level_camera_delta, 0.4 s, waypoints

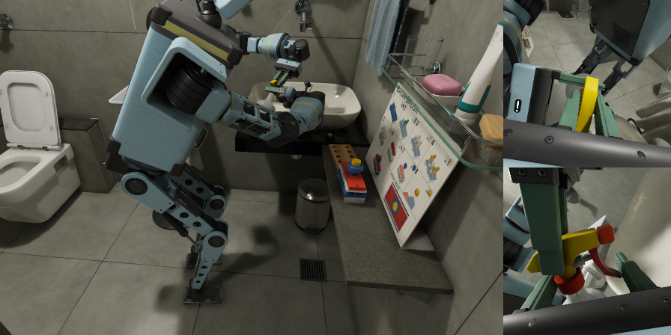R 91 478 1259, -81 7 59, 46 70 55, 80. L 107 433 1256, -55 51 -66, -77 0 64, 21. Base. Camera 603, 0 57 82, 100 -1 0

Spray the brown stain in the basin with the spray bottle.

R496494495500500500475 L500500500500500500479 B500500500
